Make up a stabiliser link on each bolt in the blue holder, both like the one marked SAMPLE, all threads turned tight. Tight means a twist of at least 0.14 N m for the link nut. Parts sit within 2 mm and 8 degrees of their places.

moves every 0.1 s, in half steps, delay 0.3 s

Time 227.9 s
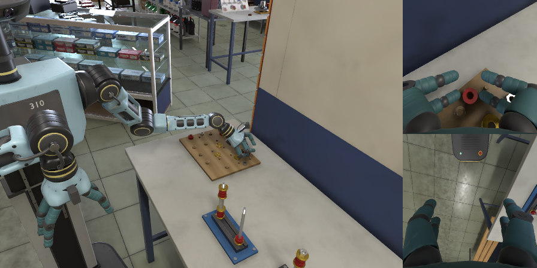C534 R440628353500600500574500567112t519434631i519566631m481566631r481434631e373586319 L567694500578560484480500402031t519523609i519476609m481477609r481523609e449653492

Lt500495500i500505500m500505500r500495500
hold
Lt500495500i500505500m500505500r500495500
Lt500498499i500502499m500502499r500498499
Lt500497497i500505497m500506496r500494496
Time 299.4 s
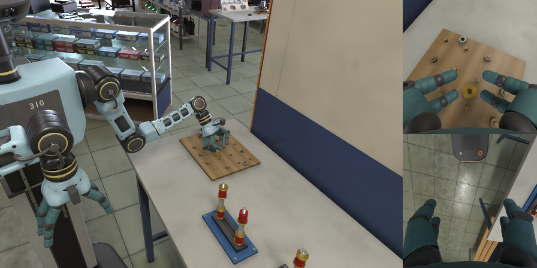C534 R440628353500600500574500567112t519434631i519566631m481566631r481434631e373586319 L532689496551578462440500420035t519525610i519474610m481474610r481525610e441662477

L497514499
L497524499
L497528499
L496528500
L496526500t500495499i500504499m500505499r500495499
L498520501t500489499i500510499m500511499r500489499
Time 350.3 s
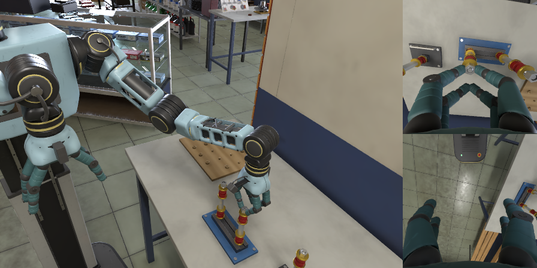C534 R440603353500600500574500567112t519434631i519566631m481566631r481434631e373560319 L543656389501600500462500592012t518514630i519486630m481494628r481506628e483609436

L487498480500662500500
L481498481500662500500
L479498485500662500500
L475498490500660500500
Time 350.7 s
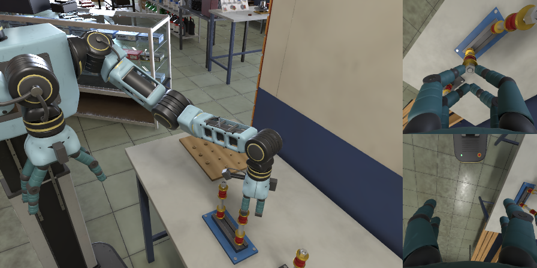C534 R440603353500600500574500567112t519434631i519566631m481566631r481434631e373560319 L543656385500600500536500593012t518514630i519486630m481494628r481506628e484606436

L472498494500660500500
L476498499500634500500t500495498i500509497m500505498r500495498
L482498502500590500500t500501500i500501500m500499500r500499500
L492498503500520500500t500502500i500498500m500498500r500502500
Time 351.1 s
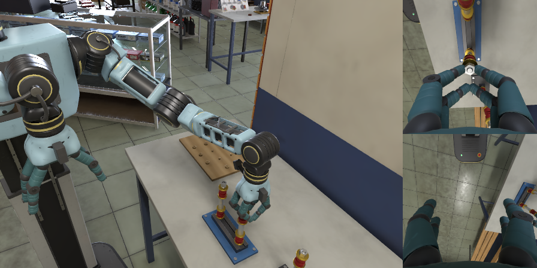C534 R440603353500600500574500567112t519434631i519566631m481566631r481434631e373560319 L540656383500600500595500532012t518514630i519486630m481494627r481506628e485605437

L506498501500446500500t500504500i500496500m500496500r500504500
L514498503500390500500r500504500
L518498505500360500500
L519498511500346500500m500494501r500507501
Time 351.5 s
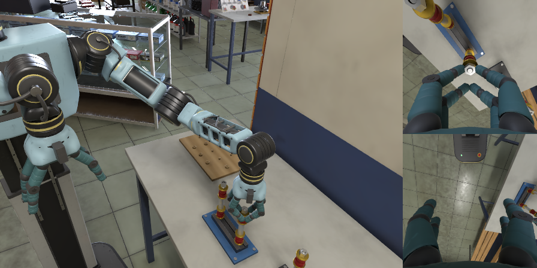C534 R440603353500600500574500567112t519434631i519566631m481566631r481434631e373560319 L539656383500600500600500496017t518516630i519484631m481492628r481508628e486605439

L515498516500342500500t500501500i500499500m500492502r500508502
L513496520499340498500m500493502
L508498523499340498500
L502498525500340500500i500499500m500497501r500503501
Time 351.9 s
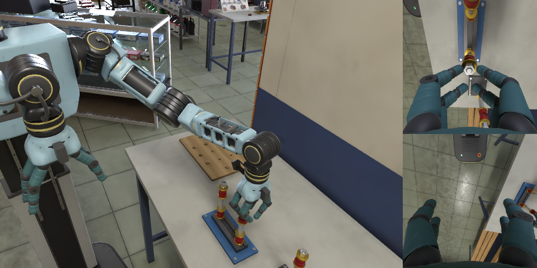C534 R440603353500600500574500567112t519434631i519566631m481566631r481434631e373560319 L542656384500600500574500568021t518519630i519481631m481487629r481514629e485605436

L497498525500340500500m500497501
L493498526500340500500t500501501r500502501
L487498525500340500500m500498501
L482498523500338500500
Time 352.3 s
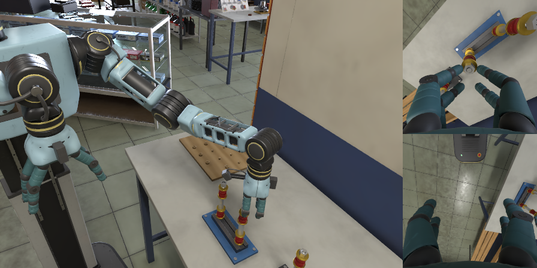C534 R440603353500600500574500567112t519434631i519566631m481566631r481434631e373560319 L543656387500600500507500600022t518519630i519481631m481482630r481518630e484606436

L477498519500338500500r500501500
L474500514500338500500
L470500509500340500500
L472498504500340500500
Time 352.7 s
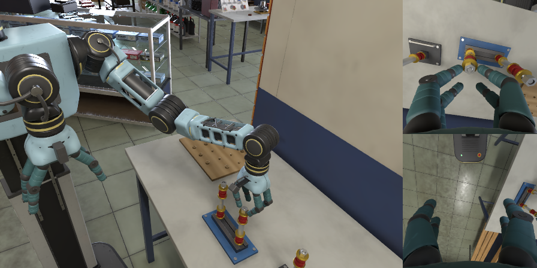C534 R440603353500600500574500567112t519434631i519566631m481566631r481434631e373560319 L542656390500600500428500569024t518520631i519480631m481480631r481519631e482611437

L471498499500340500500
L472498494500340500500
L475498487500340500500
L478498483500338500500
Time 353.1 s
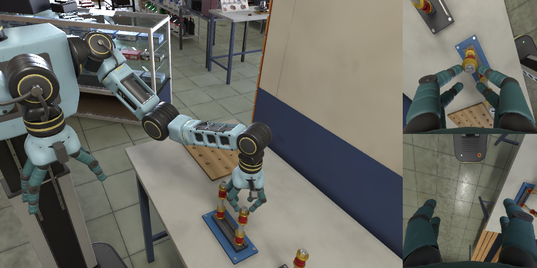C534 R440603353500600500574500567112t519434631i519566631m481566631r481434631e373560319 L538656392500600499401500489024t518520631i519480631m481480631r481520631e477616435

L482498479500338500500
L488498477500340500500
L491498475501340502500
L496500479503366501500t500494500i500504500m500505500r500496500
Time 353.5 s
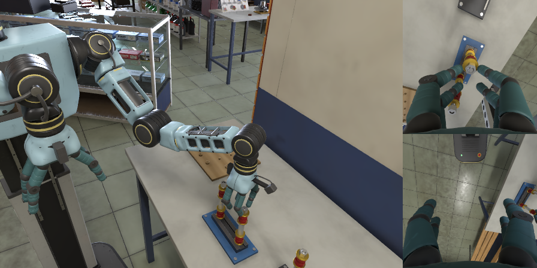C534 R440603353500600500574500567112t519434631i519566631m481566631r481434631e373560319 L535656389500600499454499411024t518520631i519480631m481480631r481520631e470618427

L498498485502410499500
Lt500494499i500504500m500505500r500496500
L497498499t500500499i500504500m500504500r500496500
Lt500496499i500503499m500503499r500497499
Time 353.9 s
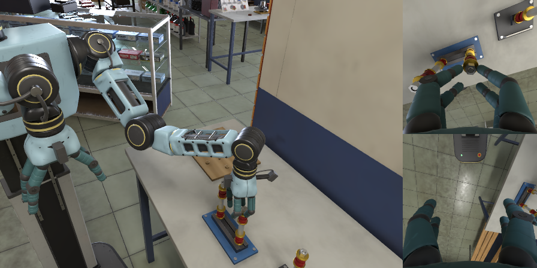C534 R440603353500600500574500567112t519434631i519566631m481566631r481434631e373560319 L534656386500600500527500404018t518517632i519482631m481483631r481518631e467616421

Lt500491497i500510496m500510496r500490496
Lt500488495i500514494m500514493r500487494
Lt500488495i500514494m500513494r500487494
Lt500487495i500515494m500509496r500491496
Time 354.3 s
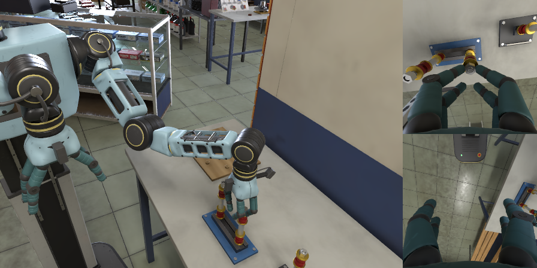C534 R440603353500600500574500567112t519434631i519566631m481566631r481434631e373560319 L534656385500600500535500406014t518516631i519485630m481488630r481513630e467615420

L494498506500526500500t500486495i500518492m500510496r500490496
L494498513500572500500t500486494i500519491m500510495r500490495
L495498522500616500500t500485493i500520490m500512494r500488494
L498498527500642500500t500486494i500519491m500510495r500490495
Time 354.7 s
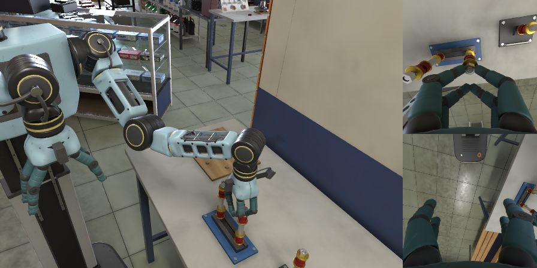C534 R440603353500600500574500567112t519434631i519566631m481566631r481434631e373560319 L534656385500600500534500406012t518514630i519486630m481495627r481507627e467615420

L503498527500654500500t500487494i500518492m500509495r500491495
L509498525500660500500t500488495i500517493m500508496r500492496
L513498525500662500500
L517498520501662502500
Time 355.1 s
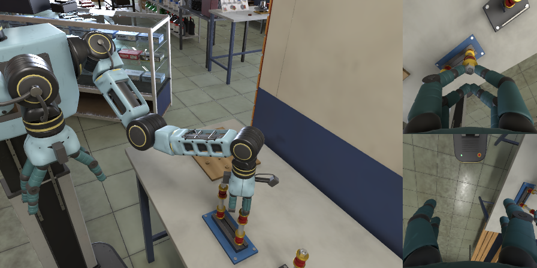C534 R440603353500600500574500567112t519434631i519566631m481566631r481434631e373560319 L534656388501600500466500406012t518514630i519486630m481495627r481506627e469618426

L521498515501662502500
L523498509500660500500
L524498504500660500500
L522498498500660500500
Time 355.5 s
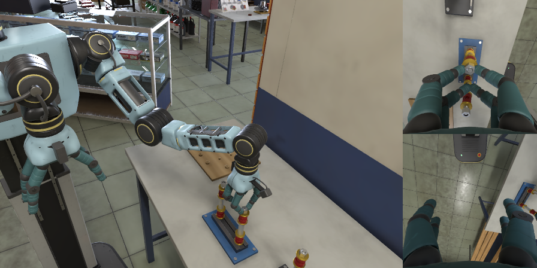C534 R440603353500600500574500567112t519434631i519566631m481566631r481434631e373560319 L537656391500600500410500456012t519514630i519486630m481495627r481506627e472618431

L521498492500662500500
L517498486500662500500t500489496i500516493m500507497r500493497
L515498483500660500500
L509498480500660500500
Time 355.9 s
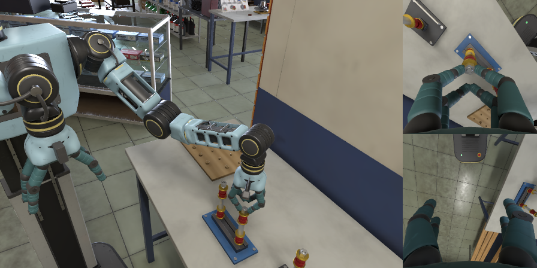C534 R440603353500600500574500567112t519434631i519566631m481566631r481434631e373560319 L541656391500600500413500550012t519513630i519485630m481495627r481506627e479613436

L505498478500660500500m500507496
L499498477500660500500
L492498477500660500500
L486498478500660500500
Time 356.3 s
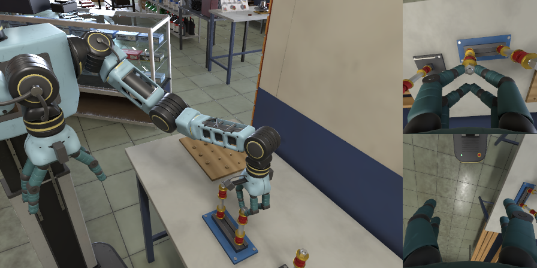C534 R440603353500600500574500567112t519434631i519566631m481566631r481434631e373560319 L543656388500600500472500596012t519514630i519485630m481495628r481507627e483609436

L483498480500662500500t500490496i500515494m500506497r500494497
L478498483500662500500
L474498488500662500500
L472498494500660500500
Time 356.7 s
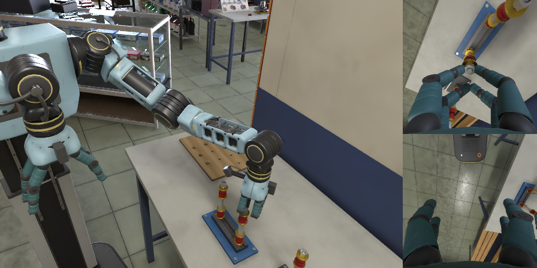C534 R440603353500600500574500567112t519434631i519566631m481566631r481434631e373560319 L543656384500600500555500583012t519514630i519486630m481495627r481507627e485605435

L476498499500634500500t500495498i500508497m500503498r500497498
L482498502500590500500t500501500i500501500m500499500r500499500
L492498503500520500500t500502500i500498500m500498500r500502500
L506498501500446500500t500504500i500496500m500496500r500504500
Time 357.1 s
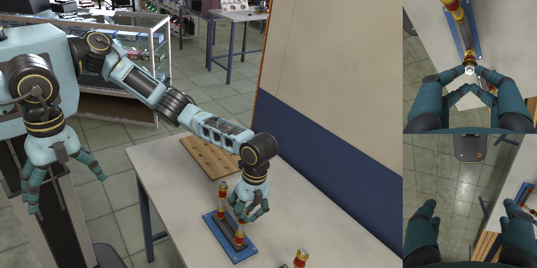C534 R440603353500600500574500567112t519434631i519566631m481566631r481434631e373560319 L539656382500600500599500511012t519514630i519485630m481495627r481507627e485605437

L514498503500390500500i500496500r500504500
L518498505500358500500
L519498511499346498500t500502500i500499500m500494502r500506502
L515498516499342498500m500492502r500507502
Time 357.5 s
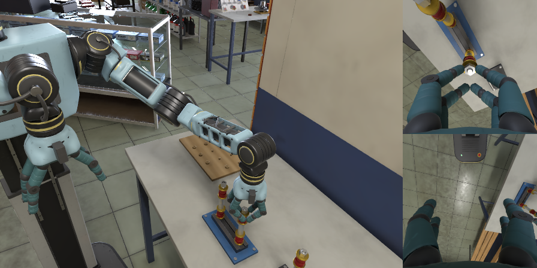C534 R440603353500600500574500567112t519434631i519566631m481566631r481434631e373560319 L539656382500600500600500503018t519517631i519483630m481492627r481509628e486606439

L511498521499340498500m500492503r500507503
L508498523500340500500i500499500m500494502r500505502
L502498525500340500500r500504501
L498498527500340500500m500497501r500502501
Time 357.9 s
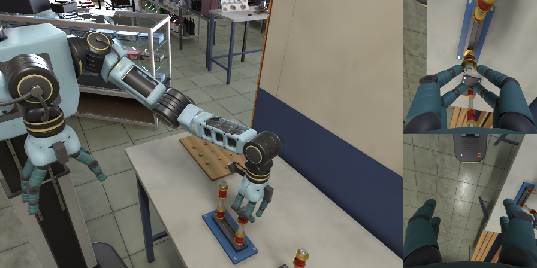C534 R440603353500600500574500567112t519434631i519566631m481566631r481434631e373560319 L543656384500600500557500582023t519519631i519481631m481484629r481516630e485605436

L493498526500340500500
L487498525500340500500
L481498522500340500500
L477498519500338500500
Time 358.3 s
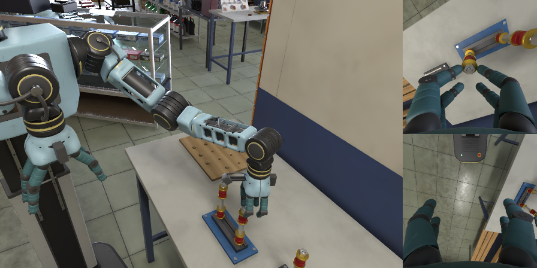C534 R440603353500600500574500567112t519434631i519566631m481566631r481434631e373560319 L543656388500600500474500597023t519520631i519480631m481481631r481520631e483608436

L475498516500338500500
L473500510500338500500
L472498504500340500500
L470498498500340500500
